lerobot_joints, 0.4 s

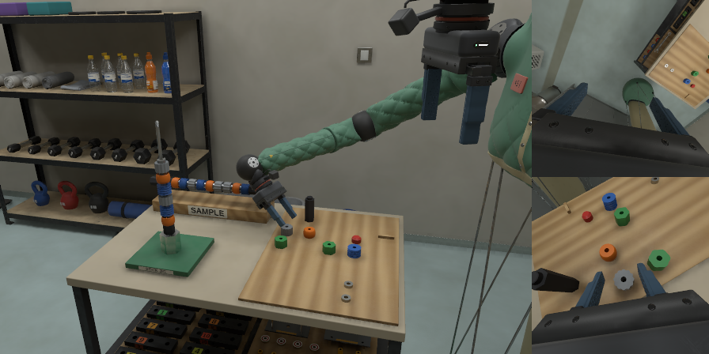R joints 42 41 -53 81 -82 101 -108, 713 -260 844, -54 45 -71, 64 77 0, 58. L joints 142 76 -124 123 108 -98 44, 574 445 1343, 0 0 -100, 0 -100 0, 110. Torso joints 811. Base. Camera 861 1014 1503, -6 -93 -37, -100 7 -2
{"right_j1.pos": 41.9, "right_j2.pos": 41.0, "right_j3.pos": -53.1, "right_j4.pos": 81.1, "right_j5.pos": -81.8, "right_j6.pos": 100.8, "right_j7.pos": -108.3, "right_grip.pos": 53, "left_j1.pos": 141.6, "left_j2.pos": 76.3, "left_j3.pos": -123.5, "left_j4.pos": 122.5, "left_j5.pos": 108.3, "left_j6.pos": -98.2, "left_j7.pos": 44.1, "left_grip.pos": 100, "t1.pos": 810.7, "forward.pos": 0.0, "left.pos": 0.0, "turn_left.pos": 0.0}

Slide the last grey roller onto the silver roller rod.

{"right_j1.pos": 41.4, "right_j2.pos": 40.2, "right_j3.pos": -53.6, "right_j4.pos": 79.3, "right_j5.pos": -82.7, "right_j6.pos": 100.0, "right_j7.pos": -109.9, "right_grip.pos": 53, "left_j1.pos": 141.6, "left_j2.pos": 76.3, "left_j3.pos": -123.5, "left_j4.pos": 122.5, "left_j5.pos": 108.3, "left_j6.pos": -98.2, "left_j7.pos": 44.1, "left_grip.pos": 100, "t1.pos": 810.7, "forward.pos": 0.0, "left.pos": 0.0, "turn_left.pos": 0.0}
